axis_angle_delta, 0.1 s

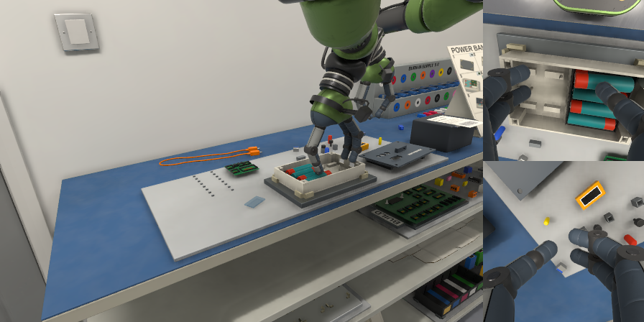R 477 -344 105, 0 0 -100, 44 90 0, 12, tips 0 -15 145, 12 14 146, -12 14 146. L 334 -59 69, 0 -12 -99, 0 99 -12, 66, tips 0 42 145, 12 -41 147, -12 -41 147. Base. Camera -102 370 308, 84 -41 -36, -46 -89 -7

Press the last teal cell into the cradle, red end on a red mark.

right position: 0.0 0.0 0.0; gripper: 1.2; thumb: 0.0 -0.1 0.0; index: 0.0 0.0 0.0; middle: 0.0 0.0 0.0
left position: 0.0 0.0 -0.9; rotation: -0.97 -0.15 -0.20 0.2; gripper: 6.6; thumb: 0.0 0.0 0.0; index: 0.0 0.0 0.0; middle: 0.0 0.0 0.0
base: 0.0 0.0 0.0
